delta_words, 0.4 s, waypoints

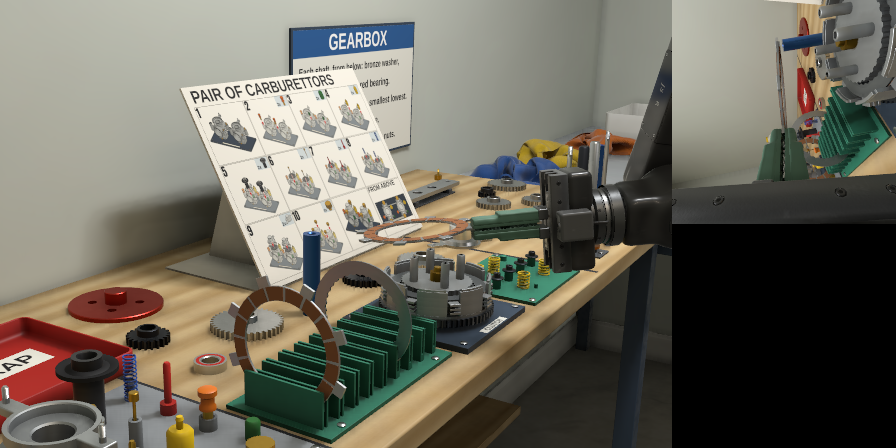R 168 260 973, -99 10 -4, 11 99 -7, 2. Base. Camera 394, 0 26 97, 100 -1 0

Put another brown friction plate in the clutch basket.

R right 26 down 28 away 38 tipaway 4 cw 13 tipleft 2 close 2
